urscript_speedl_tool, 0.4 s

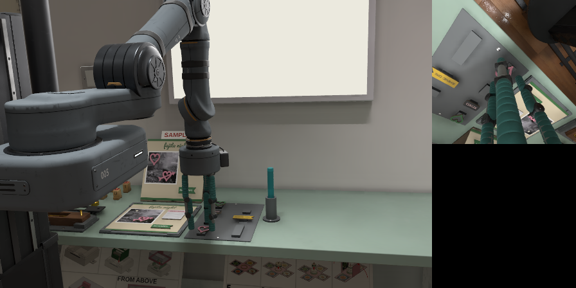R -53 438 1095, 0 100 1, -30 1 -95, 48. Base. Camera 463, -1 21 98, 100 5 0

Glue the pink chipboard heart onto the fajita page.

speedl(in_tool([0.000, 0.001, 0.013, 0.00, 0.00, 0.00]), a=5)
rq_move(159)
set_base([0.000, 0.000, 0.000])
